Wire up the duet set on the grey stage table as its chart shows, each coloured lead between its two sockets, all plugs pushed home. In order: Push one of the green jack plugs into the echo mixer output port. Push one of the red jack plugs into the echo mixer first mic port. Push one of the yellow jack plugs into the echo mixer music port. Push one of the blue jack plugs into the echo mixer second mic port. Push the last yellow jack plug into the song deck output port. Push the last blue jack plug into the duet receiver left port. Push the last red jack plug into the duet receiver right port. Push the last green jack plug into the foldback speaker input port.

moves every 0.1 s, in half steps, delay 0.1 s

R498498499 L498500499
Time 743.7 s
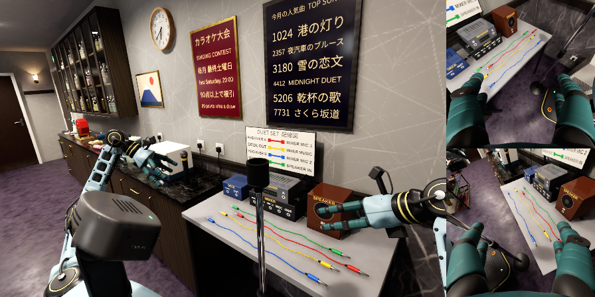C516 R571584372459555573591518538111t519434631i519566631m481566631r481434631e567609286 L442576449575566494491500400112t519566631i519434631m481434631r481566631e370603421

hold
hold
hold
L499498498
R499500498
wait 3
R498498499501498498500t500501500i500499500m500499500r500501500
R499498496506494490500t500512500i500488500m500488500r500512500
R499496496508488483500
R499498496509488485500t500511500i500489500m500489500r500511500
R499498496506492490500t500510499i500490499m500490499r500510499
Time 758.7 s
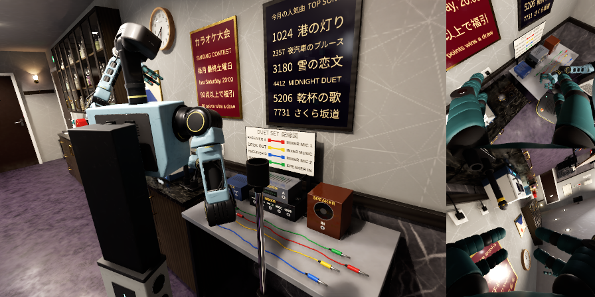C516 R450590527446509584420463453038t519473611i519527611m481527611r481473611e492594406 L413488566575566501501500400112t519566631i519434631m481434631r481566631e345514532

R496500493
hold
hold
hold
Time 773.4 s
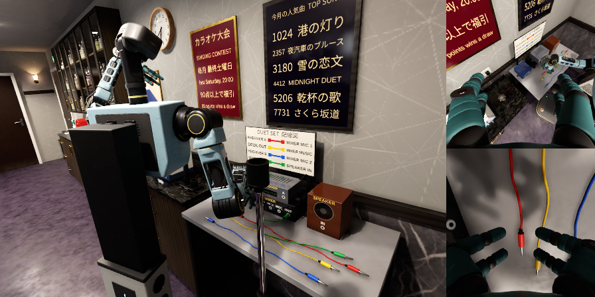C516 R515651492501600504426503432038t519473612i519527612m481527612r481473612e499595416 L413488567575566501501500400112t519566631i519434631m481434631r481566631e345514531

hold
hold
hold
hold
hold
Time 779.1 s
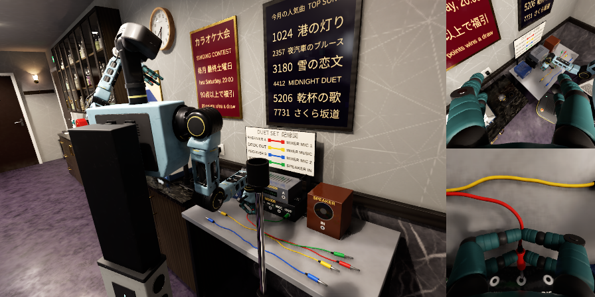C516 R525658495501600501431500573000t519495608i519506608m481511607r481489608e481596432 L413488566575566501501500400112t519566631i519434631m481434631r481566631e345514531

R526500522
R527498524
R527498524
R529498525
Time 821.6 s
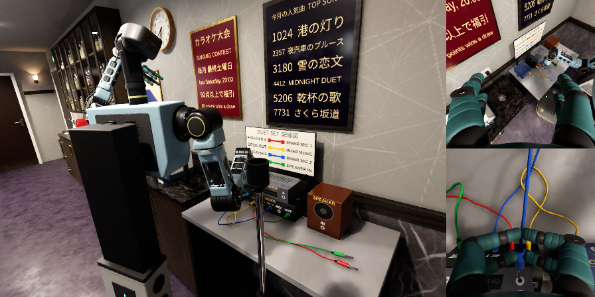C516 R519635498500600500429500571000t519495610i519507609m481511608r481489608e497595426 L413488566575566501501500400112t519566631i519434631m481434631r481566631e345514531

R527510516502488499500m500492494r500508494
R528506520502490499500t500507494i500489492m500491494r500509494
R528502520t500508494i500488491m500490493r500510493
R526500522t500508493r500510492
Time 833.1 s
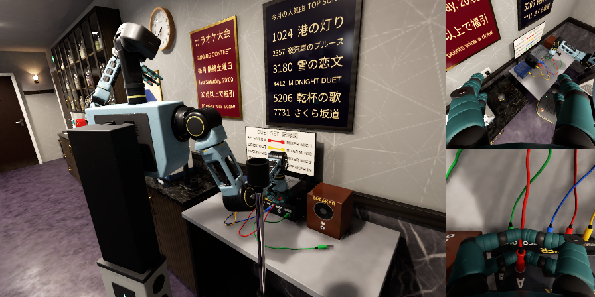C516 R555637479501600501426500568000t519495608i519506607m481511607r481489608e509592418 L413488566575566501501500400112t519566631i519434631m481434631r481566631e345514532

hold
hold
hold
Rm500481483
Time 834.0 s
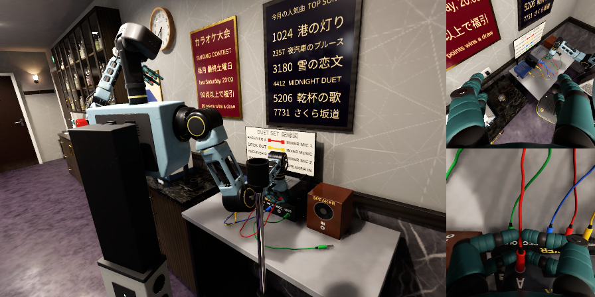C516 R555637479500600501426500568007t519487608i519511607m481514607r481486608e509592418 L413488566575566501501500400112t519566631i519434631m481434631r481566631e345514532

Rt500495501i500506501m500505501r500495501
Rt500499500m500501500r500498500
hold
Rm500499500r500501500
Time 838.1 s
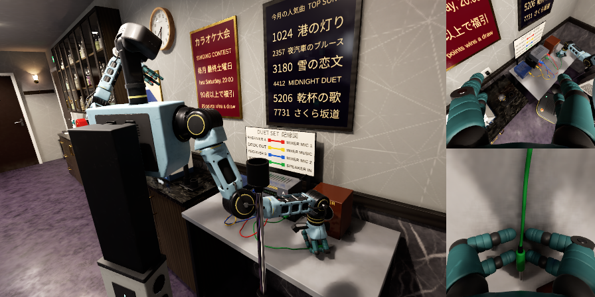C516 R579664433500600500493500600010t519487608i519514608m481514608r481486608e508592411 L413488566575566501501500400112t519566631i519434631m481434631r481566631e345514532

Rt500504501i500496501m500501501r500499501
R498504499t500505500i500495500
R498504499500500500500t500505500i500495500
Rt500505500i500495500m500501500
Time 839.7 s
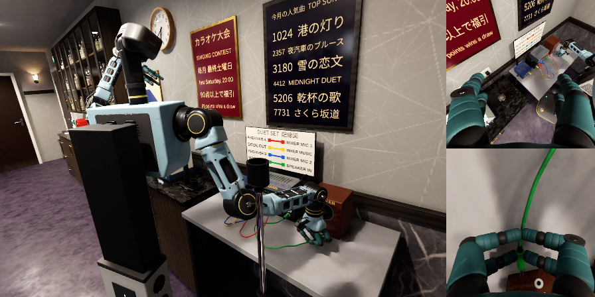C516 R578657437500600500449501586000t519495608i519507608m481510607r481488608e509590406 L414488566575566501501500400112t519566631i519434631m481434631r481566631e345514532

R501494510502456501500
hold
R499498502502486499500
hold
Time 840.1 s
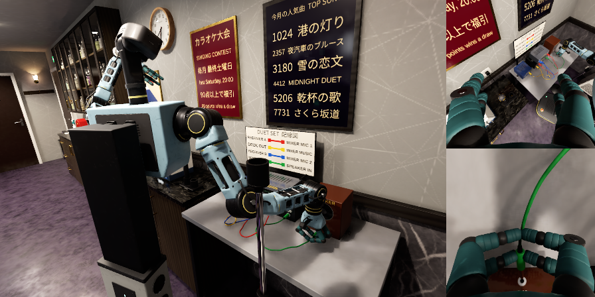C516 R578656438500600500431500572000t519495608i519507608m481510607r481488608e511589404 L414488566575566501501500400112t519566631i519434631m481434631r481566631e345514532

R499498498500498500500
hold
R499500498
hold
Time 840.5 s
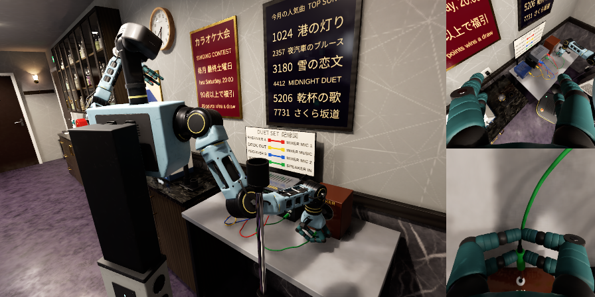C516 R578656438500600500430500571000t519495608i519507608m481510607r481488608e511589404 L414488566575566501501500400112t519566631i519434631m481434631r481566631e345514532

R500500500
R506504509500504500500
R514508515501508498500
R520508522
R522504521
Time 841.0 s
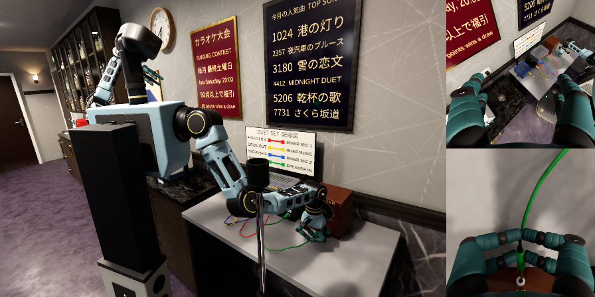C516 R579657439500600500431500572000t519495608i519507608m481510607r481488608e512589405 L413488566575566501501500400112t519566631i519434631m481434631r481566631e345514532

R523500523500502500500
R522500521500502500500
R525498523
R525498523
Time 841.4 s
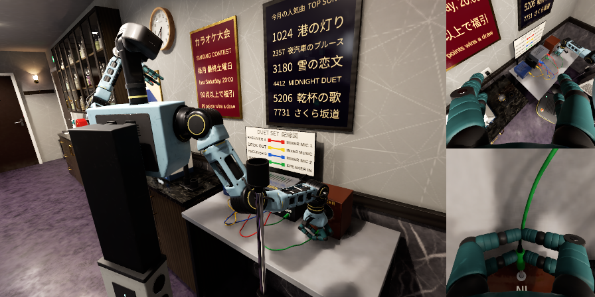C516 R583658443501600500432500574000t519495608i519507608m481510607r481488608e515588409 L414488566575566501501500400112t519566631i519434631m481434631r481566631e345514532

R525498524
R525498524
R522498521
hold
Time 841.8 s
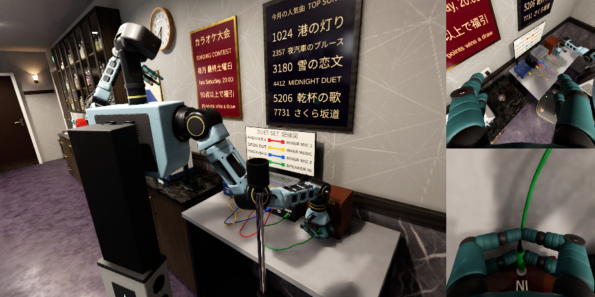C516 R585658445500600500433500574000t519495608i519507608m481510607r481488608e519587412 L413488566575566501501500400112t519566631i519434631m481434631r481566631e345514532

R510498508
R500496500i500480479
R497496495
R494498493
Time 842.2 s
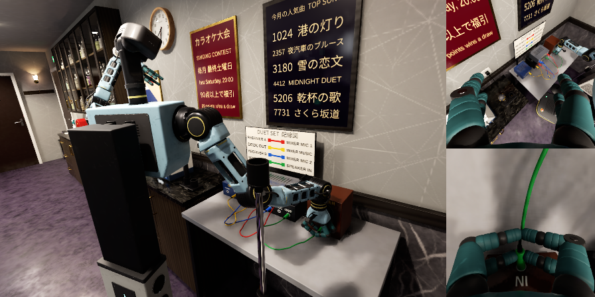C516 R587658447501600500433500574000t519495608i519507608m481510607r481488608e520587414 L413488566575566501501500400112t519566631i519434631m481434631r481566631e345514532

hold
hold
hold
R497498497t500513488i500480480m500481482r500520481
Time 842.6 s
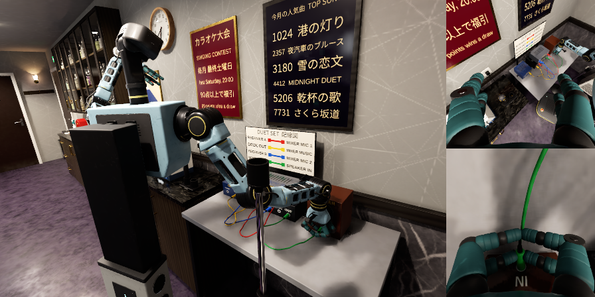C516 R587658447501600501433500574000t519495608i519507608m481510607r481488608e519587413 L414488566575566501501500400112t519566631i519434631m481434631r481566631e345514531

R498498499t500507492i500486486m500486488r500515487
Rt500495498i500500496m500498497r500503496
Rt500487501i500511501m500508501r500493501
Rt500486502i500514501m500509501r500492501
Rt500488502i500514502m500509501r500492501
Rt500495501i500507501m500505501r500496501
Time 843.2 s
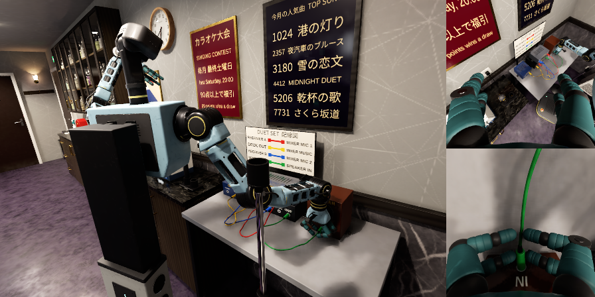C516 R587658447501600500433500574013t519485608i519514608m481516608r481484608e519587413 L414488566575566501501500400112t519566631i519434631m481434631r481566631e345514531

Rt500499500i500502500m500502500
Rt500501500
Ri500499500m500499500r500501500
R498498499
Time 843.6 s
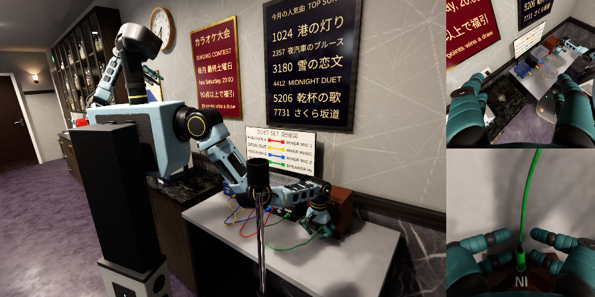C516 R587658447501600500433500574024t519480609i519520609m481520609r481480609e519587413 L414488566575566501501500400112t519566631i519434631m481434631r481566631e345514532

hold
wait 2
R495474495t500491504i500509504m500509504r500491504
R486448493501500498500t500489505i500511505m500511505r500489505e480506478
R463420499507500486500m500510505e443518455
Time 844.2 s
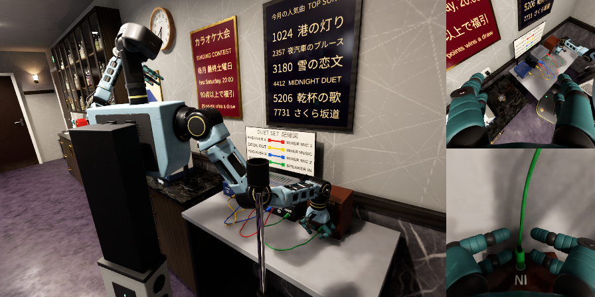C516 R586657447501600500433500574025t519479610i519521609m481521609r481480610e519587413 L414488566575566501501500400112t519566631i519434631m481434631r481566631e345514531

R434402509511498472500t500496502e405526438
R409392518518498458500i500502501
R396390523520496449500
R401396524520496449500
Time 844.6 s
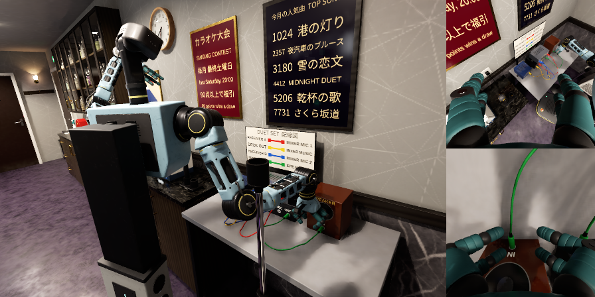C516 R578642449516599506432506573043t519470614i519530614m481530614r481470614e508590404 L414488566575566501501500400112t519566631i519434631m481434631r481566631e345514531

R411408523519496456500
R432428518516496465500
R450448513512496476500
R471468508509498485500
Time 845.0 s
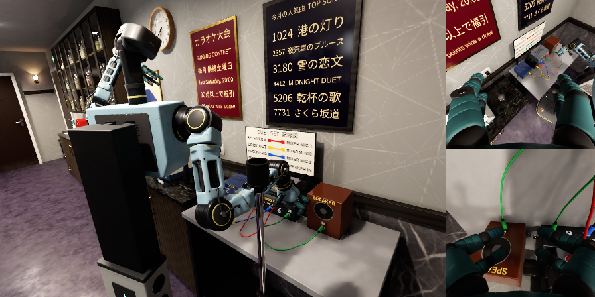C516 R565628452538591516433515573044t519470614i519530614m481530614r481470614e488590395 L413488566575566501501500400112t519566631i519434631m481434631r481566631e345514532

hold
hold
R498498499
hold
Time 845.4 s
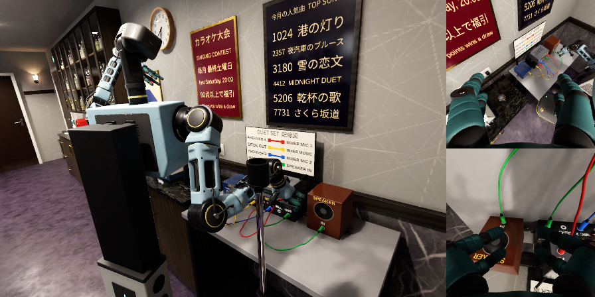C516 R562625453542589518434516573044t519470614i519530614m481530614r481470614e483589392 L413488566575566501501500400112t519566631i519434631m481434631r481566631e345514532

hold
hold
hold
hold
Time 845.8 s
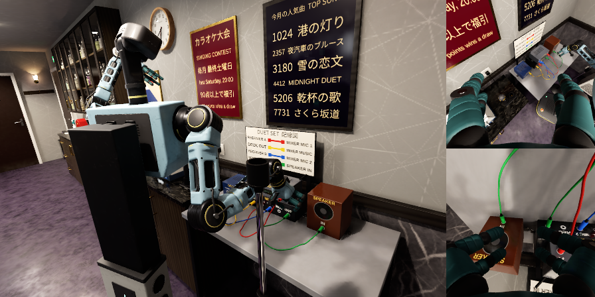C516 R562625453542589518434516573044t519470614i519530614m481530614r481470614e483589392 L413488566575566501501500400112t519566631i519434631m481434631r481566631e345514532

hold
hold
hold
hold
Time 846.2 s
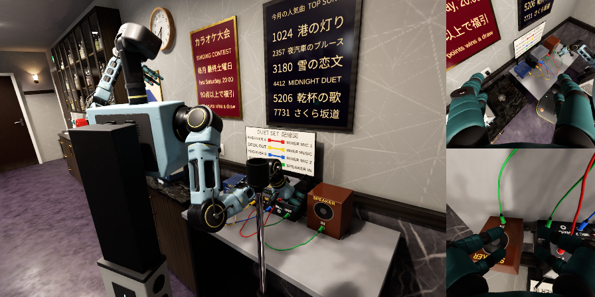C516 R562625453542589518434516573044t519470614i519530614m481530614r481470614e483589392 L413488566575566501501500400112t519566631i519434631m481434631r481566631e345514532

done
